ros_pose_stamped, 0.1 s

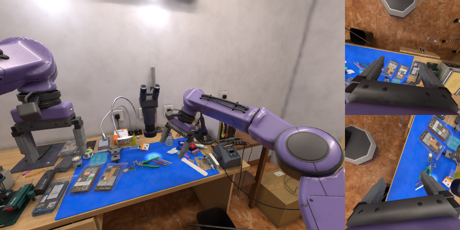R 608 -193 201, 3 41 -91, 85 47 25, 94. L 516 137 312, 0 0 -100, 0 100 0, 94. Camera 138 -31 519, 89 -31 -34, -33 -94 0
right_pose: {position: {x: 0.6077, y: -0.1928, z: 0.2013}, orientation: {x: -0.477, y: -0.853, z: -0.193, w: 0.088}}
right_gripper: {position: 0.0940}
left_pose: {position: {x: 0.5165, y: 0.1370, z: 0.3118}, orientation: {x: 0.000, y: 1.000, z: 0.000, w: 0.001}}
left_gripper: {position: 0.0940}

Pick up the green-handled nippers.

right_pose: {position: {x: 0.6495, y: -0.1749, z: 0.1605}, orientation: {x: -0.596, y: -0.758, z: -0.242, w: 0.108}}
left_pose: {position: {x: 0.5166, y: 0.1372, z: 0.3117}, orientation: {x: 0.000, y: 1.000, z: 0.000, w: 0.000}}
